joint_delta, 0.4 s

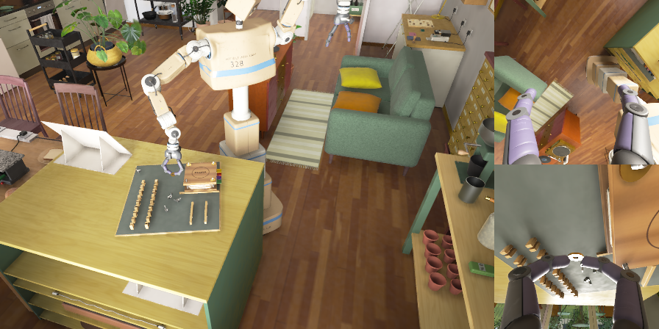R joints 33 70 -69 82 -41 -25 45, 327 -572 80, 22 -22 -95, 70 71 0, 16, tips 0 -18 130, 0 15 131. L joints 157 1 127 77 84 72 -57, 340 423 615, 0 0 -100, 0 -100 0, 126, tips 0 75 146, 0 -74 147. Torso joints 747. Base. Camera 1720 -840 1241, -69 35 -63, 46 89 -1

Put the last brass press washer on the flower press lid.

R605431513452413513355485t500502499i500497499 L501499498501501500499500 B500500500
